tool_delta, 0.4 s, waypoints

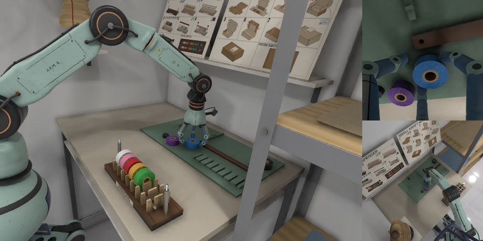R 82 416 820, 1 100 9, -5 9 -99, 59, tips 0 -35 147, 34 18 147, -34 18 147. Base. Camera 450, 3 37 93, 100 -8 0

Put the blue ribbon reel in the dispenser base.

R498504478562499500486t500499500i495501500m506501499 B500500500
